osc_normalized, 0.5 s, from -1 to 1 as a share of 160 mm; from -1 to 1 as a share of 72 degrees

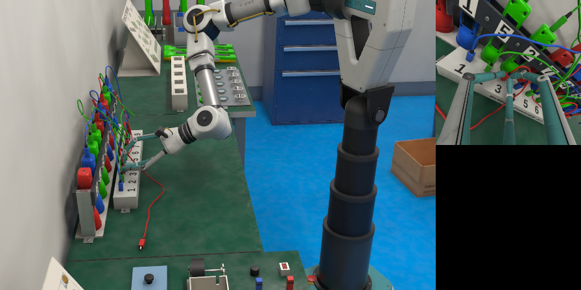R 637 -283 68, 77 -41 -49, -39 -91 15, 5, tips 0 -13 198, 5 6 197, -3 6 197. Base. Camera 1041 1111 863, -41 -79 -45, -89 46 0

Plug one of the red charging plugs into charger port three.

[-0.001, -0.006, -0.040, -0.005, -0.002, -0.001, 0.59, 0.000, 0.000, 0.000, -0.007, -0.007, 0.000, 0.000, 0.000, 0.000, 0.000, 0.000, 0.000]
